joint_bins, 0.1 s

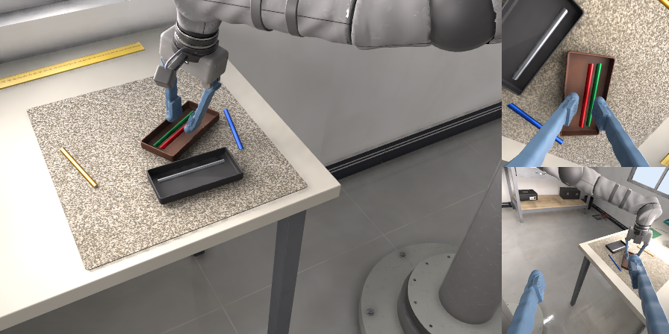R joints 1 32 31 135 -116 118 -96, 361 -232 282, 28 86 -41, 93 -13 36, 124. L joints 72 -1 -73 33 -139 86 61, 724 24 35, 17 -12 -98, 78 -59 20, 22. Camera 680 753 612, -7 -72 -69, -100 8 3

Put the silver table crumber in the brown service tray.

128 128 128 128 128 128 128 255 130 134 124 132 130 135 110 102
